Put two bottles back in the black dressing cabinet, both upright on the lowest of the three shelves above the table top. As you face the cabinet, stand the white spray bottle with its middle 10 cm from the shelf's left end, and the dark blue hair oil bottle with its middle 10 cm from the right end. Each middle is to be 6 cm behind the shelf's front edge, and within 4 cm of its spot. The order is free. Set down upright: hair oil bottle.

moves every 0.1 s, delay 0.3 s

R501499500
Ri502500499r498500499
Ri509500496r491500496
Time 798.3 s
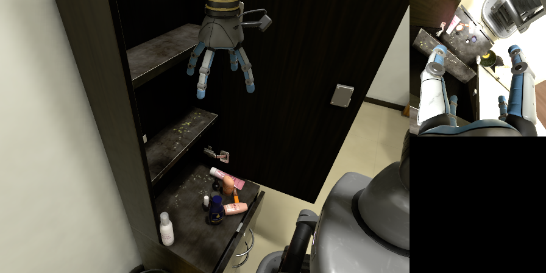C540 R508563374500600501447501415126t500427623i572500623m500572623r428500623e563504333

Ri512500494r488500494
Ri519500488r481500488
Ri515500490r485500490
Ri511500492r489500492
Ri507500495r493500495
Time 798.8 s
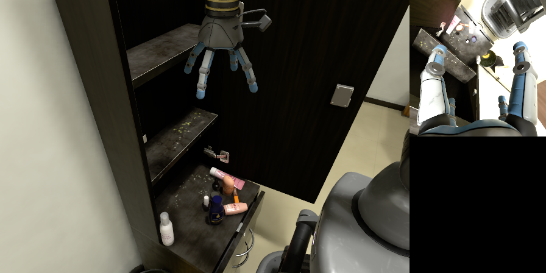C540 R508563374500600501447501415126t500427623i584500618m500572623r416500618e563504333

hold
Rt500501500m500499500
R502501500500501501500t500512500m500488500
R503506500500501502500
R504514499501503504500t500511499m500490499
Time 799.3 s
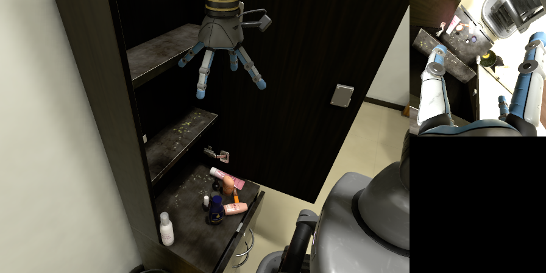C540 R508563374500600501447501415126t500427623i596500609m500572623r404500609e563504333

R505523499501505506500t500507499m500490499
R506529499502506508500t500506500m500489500
R507534499502508509500t500505500m500488500
R507536498503509510500t500506500m500488500
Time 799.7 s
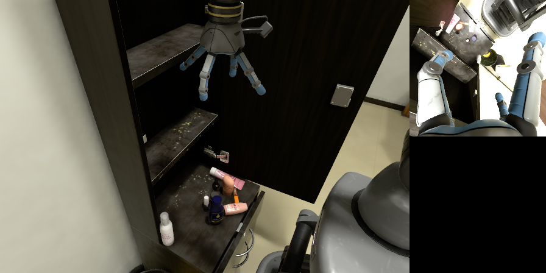C540 R508568373496600502444499417106t500440623i595500610m500560623r405500610e566502332

R507536498503509509500t500507500m500488500
R507535498503509509500t500508500m500489500
R506535499504509508500t500508500m500495500
R506534499504508507500t500508500m500496500
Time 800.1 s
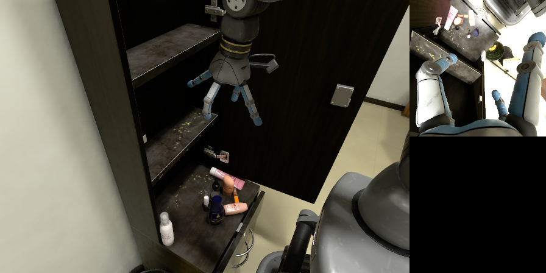C540 R511584373482598507435493424085t500448623i595500610m500546623r405500610e569501330

R506534498504508507500t500508500
R506533498505507507500t500503500i501500499m500492499r499500499
R505533498506507506500t500514497i499500501m500477493r501500501
R505532499507507505500t500506499i501500499m500492498r499500499
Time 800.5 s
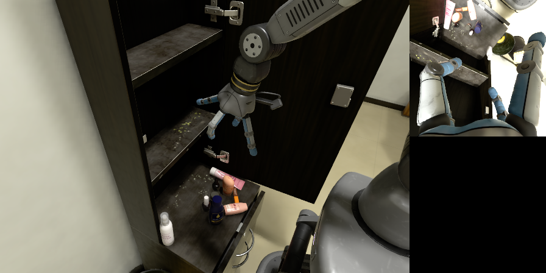C540 R513602372472595516426489434066t500458623i595500610m500538623r405500610e568502331

R506532499507506505500t500501500i502500498m500506501r498500498
R506531498507504504500
R506531499507504504500t500497501
R505531499508503504500
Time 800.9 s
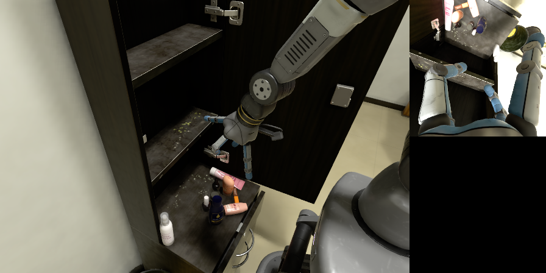C540 R514615372467590526421488440044t500467622i594500610m500525620r406500610e560506336

R505531498509502503500i503500497
R506531498509502503500
R506532498510501503500
R505534499511500503500
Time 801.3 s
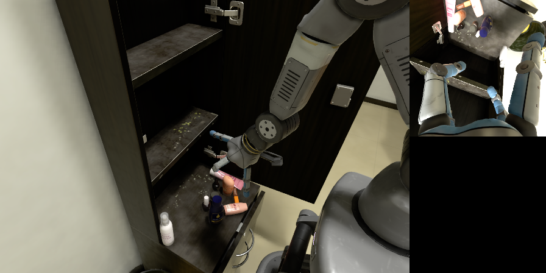C540 R516629371463585538419491443059t500463623i594500610m500536623r406500610e548516341

R505535499511500504500
R506537498511499504500
R506539498511499505500
R506538498511499505500
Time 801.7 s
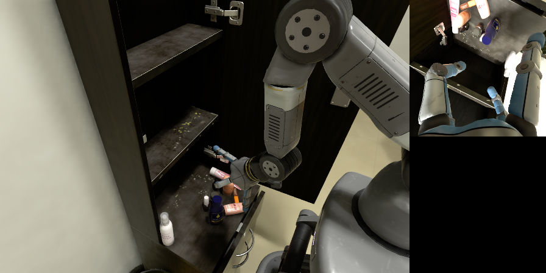C540 R518645371461577551418496443059t500463623i594500610m500536623r406500610e533536345

R507536498510499505500
R507530498508499505500
R505524498505499504500
R503517499503500503500
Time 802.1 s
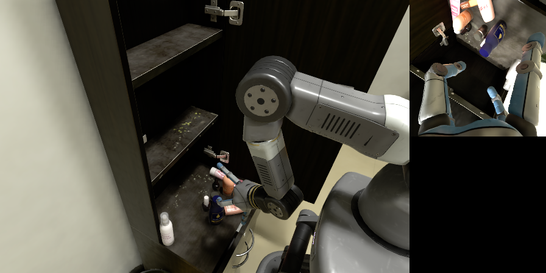C540 R520664370454563563419500441060t500463623i594500610m500536623r406500610e525564344

R502510500502500502500
R502505500501500501500
hold
hold
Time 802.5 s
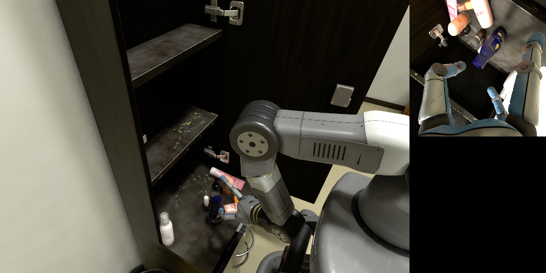C540 R522672370451557566420500441060t500463623i594500610m500536623r406500610e525577342

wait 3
R502498500
hold
hold
R500499500
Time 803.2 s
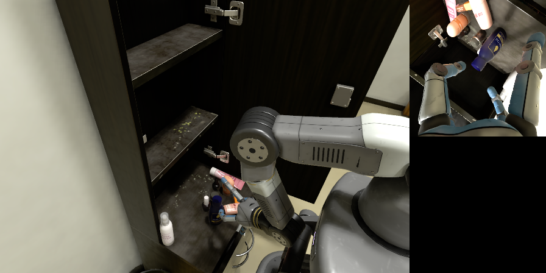C540 R522672370451556567420500441060t500463623i594500610m500536623r406500610e526578342

R498501502
R496504505
R493508510
R489511514
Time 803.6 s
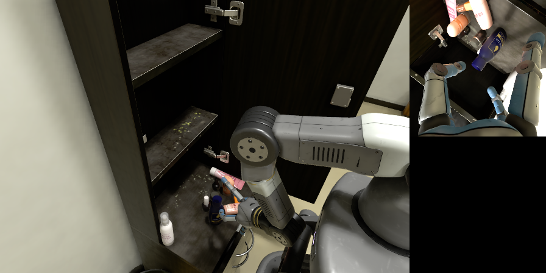C540 R521672370451556567420500441060t500463623i594500610m500536623r406500610e526578342

R486514516
R485515516t500504500i502500498m500495500
R487512514
R491509511t500504500
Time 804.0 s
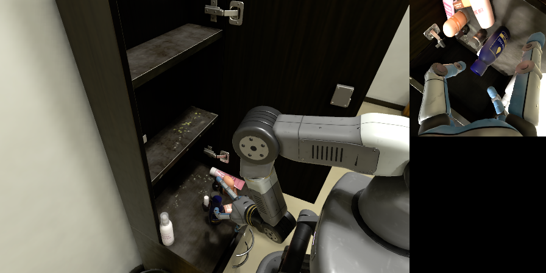C540 R517678376451556567420500441060t500463623i594500610m500536623r406500610e528580346

R495506508t500503499i502500498m500495499
R497503505t500512497i500500499m500483495r501500500
R499501502t500503499i502500498m500495499r498500498
Rt500509498i501500500m500487496r500500499
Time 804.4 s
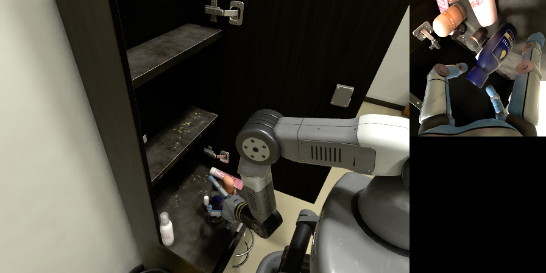C540 R512683381451556567420500441048t500469622i594500611m500530622r406500610e530583348

Rt500495502i503500497m500508503r497500497
Ri503500497
Rt500498501m500502502r496500496
Rt500507498i499500501m500489497r497500498
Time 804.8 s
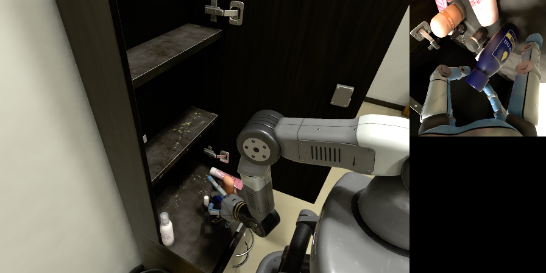C540 R511683382451556567420500441033t500475621i593500611m500521620r408500612e530584348

Rt500514495i495500504m500480492r500500499
Rt500507501i501500499m500493501r496500496
Rt500498501i502500498m500501501
Rt500504499i501500500m500493498r499500500
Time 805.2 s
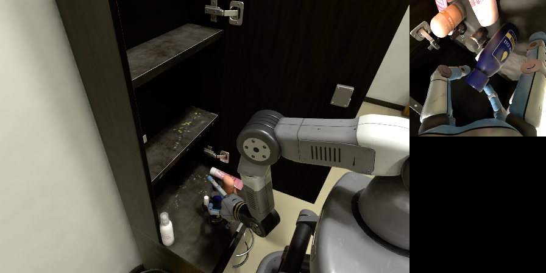C540 R511683382451556567420500441029t500477621i594500610m500520621r407500612e530584348

Rt500510494i496500504m500484491r504500503
Rt500512494m500483491r505500504
Rt500513494i495500504m500482491r505500504
Rt500513495i494500504m500483492r505500504
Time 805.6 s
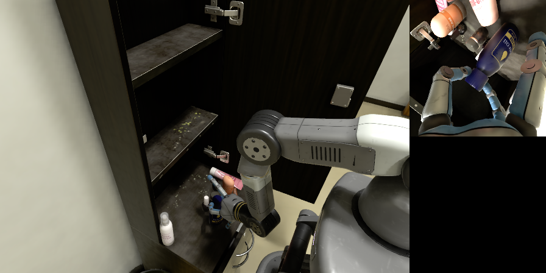C540 R511683382451556567420500441028t500477622i593500611m500519621r407500611e530584348

R501498500i495500504r506500504
R501494500i494500504r506500504
R500488500i494500504r506500504
R500479500i497500502r506500503
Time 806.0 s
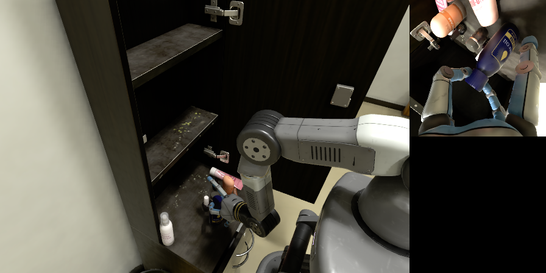C540 R512683381451556567420500441028t500478622i587500616m500519621r412500615e530584348

R500469500i497500501r506500503
R500458500
R501451500500499501500i498500501r505500502
R501448501500497501500i496500502
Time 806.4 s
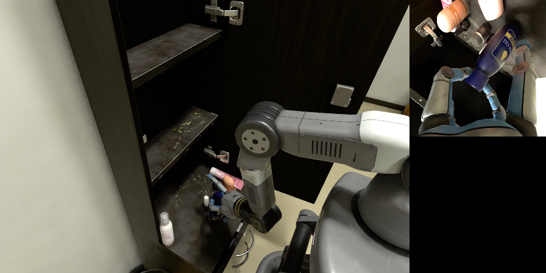C540 R511674381451556567420500441028t500478622i583500619m500519621r420500620e529575349

R501446502501495500500
R502445505501495500500
R503446507500496500500i497500501
R504447510500496500500
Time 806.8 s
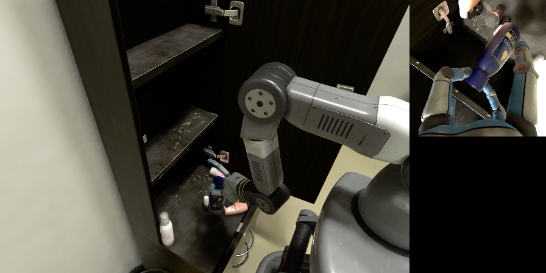C540 R512649382447556564423500436028t500478622i578500621m500519621r424500621e531553351

R505447514500497501500
R507448518500498501500
R507450520
R503453525500501500500
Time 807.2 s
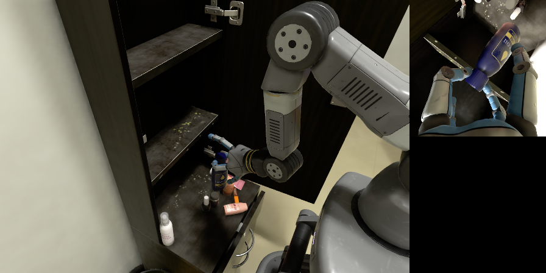C540 R513629386444556561426500433028t500478622i576500622m500519621r425500621e543528352

R498455530500502500500
R492461534500503501500
R485468539500504501500
R478479542501503500500
